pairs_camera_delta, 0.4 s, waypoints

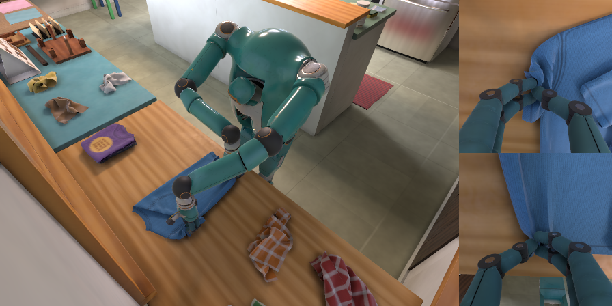R 22 96 1191, 7 71 70, -69 -47 54, 0, tips 0 -6 142, 12 6 144, -12 5 144. L -149 272 1020, -3 70 71, -69 -53 50, 0, tips 0 4 141, 12 -7 144, -12 -5 144. Base. Camera 1761, 0 -67 -74

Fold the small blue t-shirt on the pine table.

R: position x=-5 y=-9 z=-2 rotation rx=-3.4 ry=+2.8 rz=-2.4 thumb thumb_x=+0 thumb_y=+21 thumb_z=-12 index index_x=+0 index_y=-16 index_z=-9 middle middle_x=+0 middle_y=-16 middle_z=-8 | L: position x=-12 y=-28 z=-10 rotation rx=-3.8 ry=+0.1 rz=+0.0 thumb thumb_x=+0 thumb_y=-19 thumb_z=-12 index index_x=+0 index_y=+18 index_z=-9 middle middle_x=+0 middle_y=+16 middle_z=-8 | base forward=+0 left=+0 turn_left=+0.0
